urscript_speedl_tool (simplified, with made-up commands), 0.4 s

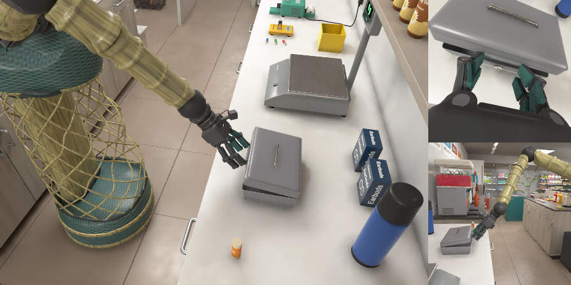R 85 716 723, 65 75 -14, -21 0 -98, 70. Camera 1694, 0 68 74, 100 -1 0

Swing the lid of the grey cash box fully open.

speedl(in_tool([0.110, 0.003, -0.064, -0.01, -0.24, 0.01]), a=5)
rq_move(139)
